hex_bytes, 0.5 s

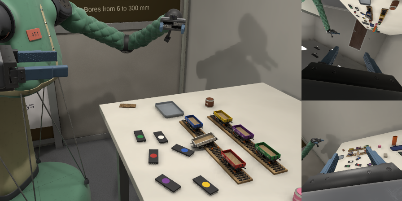R -184 164 540, 87 9 48, 47 5 -88, 85. L 91 219 1213, -10 8 -99, 99 6 -10, 78. Camera 471, 0 41 91, 100 -1 0

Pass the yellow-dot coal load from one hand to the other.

70C8D19F176A50D3CC9858739B9B4EA4593A8D64A7
